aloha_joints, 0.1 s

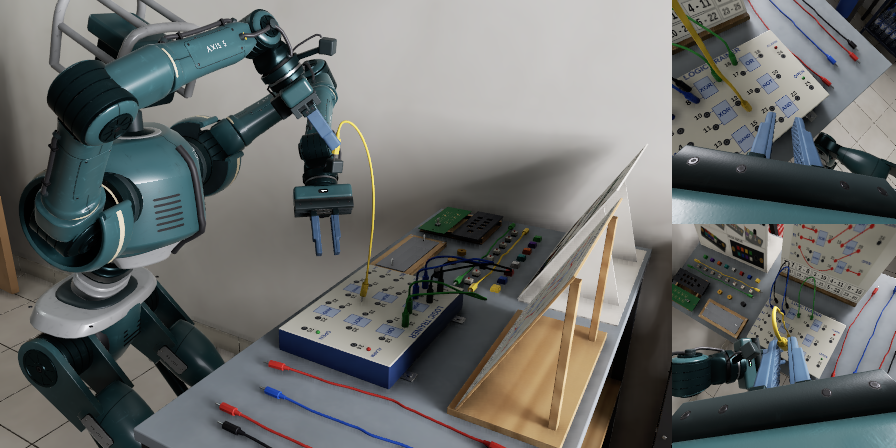R joints 142 27 -97 98 113 -76 48, 435 -27 360, 51 24 -82, 43 -90 0, 11. L joints 128 37 -120 123 100 -32 18, 416 11 144, 29 -58 -76, -90 -43 -2, 22. Torso joints 267. Base. Camera 742 -1000 600, -27 89 -36, 96 30 0
[2.237, 0.646, -2.095, 2.147, 1.752, -0.550, 0.306, 0.20, 2.476, 0.473, -1.696, 1.717, 1.964, -1.334, 0.842, 0.10, 0.267, 0.000, 0.000, 0.000]

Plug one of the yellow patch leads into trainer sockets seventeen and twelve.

[2.179, 0.673, -2.128, 2.094, 1.765, -0.530, 0.198, 0.30, 2.475, 0.475, -1.696, 1.721, 1.962, -1.332, 0.843, 0.00, 0.268, 0.000, 0.000, 0.000]
